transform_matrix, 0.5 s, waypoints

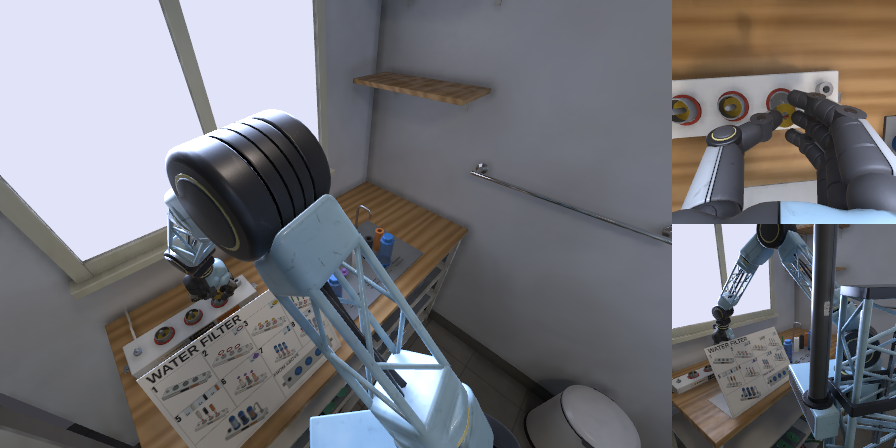R 563 538 930, 29 14 -95, 53 -85 4, 11, tips 0 -14 174, 30 13 176, 0 20 179, -30 13 177. Base. Camera 25 195 1637, 76 -8 -64, -10 -99 0
matrix: 0.797 0.531 0.289 0.563 0.513 -0.847 0.140 0.538 0.319 0.037 -0.947 0.930; gripper: 0.011; thumb: 0.000 -0.014 0.174; index: 0.030 0.013 0.176; middle: 0.000 0.020 0.179; ring: -0.030 0.013 0.177
base: 0.000 0.000 0.000

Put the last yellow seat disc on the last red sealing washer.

matrix: 0.798 0.531 0.286 0.573 0.521 -0.846 0.115 0.550 0.303 0.057 -0.951 0.915; gripper: 0.000; thumb: 0.000 -0.009 0.172; middle: 0.000 0.013 0.177; ring: -0.030 0.013 0.176
